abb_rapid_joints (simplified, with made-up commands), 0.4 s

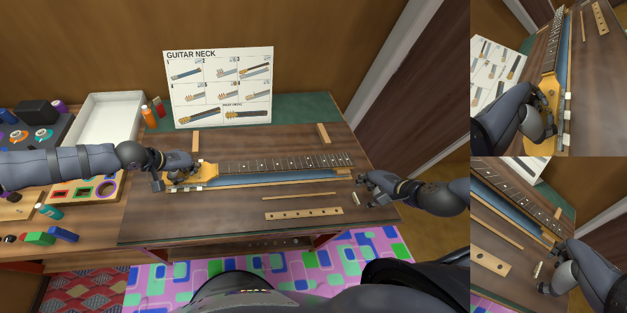R joints -21 111 -42 123 155 27 -47, 334 -457 906, 0 0 -100, 100 -9 0, 36, tips 15 11 125, 15 82 126, 6 43 74, -10 40 66, -22 39 60. L joints 79 44 -112 105 69 -28 7, 481 95 904, 0 0 -100, -47 88 0, 9, tips 18 -30 106, 18 -65 108, 7 -43 74, -10 -40 65, -21 -39 59. Torso joints 789. Base. Head -9 54. Camera 122 -12 1493, 58 -9 -81, -16 -99 0
T_ROB_R: MoveAbsJ [-21.4,110.7,-42.1,122.6,154.8,27.1,-47.1], v10, fine, tool0;
T_ROB_R: g_MoveTo 36.2;
T_ROB_R: Set_thumb [15.4,11.5,124.8];
T_ROB_R: Set_index [15.4,82.2,125.6];
T_ROB_R: Set_middle [5.8,43.3,74.2];
T_ROB_R: Set_ring [-9.9,40.2,66.3];
T_ROB_R: Set_little [-21.7,39.5,59.7];
T_ROB_L: MoveAbsJ [79.4,43.7,-111.5,104.7,69.0,-27.9,7.4], v10, fine, tool0;
T_ROB_L: g_MoveTo 9.2;
T_ROB_L: Set_thumb [17.5,-29.7,106.4];
T_ROB_L: Set_index [17.5,-64.6,107.8];
T_ROB_L: Set_middle [6.6,-43.2,73.9];
T_ROB_L: Set_ring [-9.5,-40.4,64.7];
T_ROB_L: Set_little [-21.4,-38.5,59.1];
Set_torso [789.4];
Set_base [0.0,0.0,0.0];
Set_head [-9.0,54.0];

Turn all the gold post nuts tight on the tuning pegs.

T_ROB_R: MoveAbsJ [-21.5,110.6,-42.1,122.6,154.8,27.0,-47.1], v10, fine, tool0;
T_ROB_R: g_MoveTo 36.4;
T_ROB_R: Set_thumb [15.4,11.3,124.8];
T_ROB_R: Set_index [15.2,82.2,125.8];
T_ROB_R: Set_middle [6.3,43.2,74.3];
T_ROB_R: Set_ring [-10.0,40.2,66.8];
T_ROB_R: Set_little [-21.2,39.7,59.8];
T_ROB_L: MoveAbsJ [69.3,45.4,-100.5,111.1,40.7,-42.4,44.0], v150, fine, tool0;
T_ROB_L: g_MoveTo 9.1;
T_ROB_L: Set_thumb [17.7,-29.8,105.9];
T_ROB_L: Set_index [17.3,-65.0,107.7];
T_ROB_L: Set_middle [6.6,-43.3,73.6];
T_ROB_L: Set_ring [-9.5,-40.5,65.4];
T_ROB_L: Set_little [-20.9,-38.6,58.8];
